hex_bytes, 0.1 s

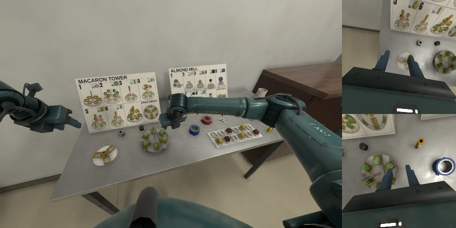R -9 412 407, -17 90 40, 92 0 40, 36. L -385 309 305, -7 88 46, 99 0 16, 49. Base. Camera 502, 0 63 77, 100 0 0

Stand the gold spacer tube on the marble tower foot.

8B38C286782D815794AC88008008008008008008D7800800800
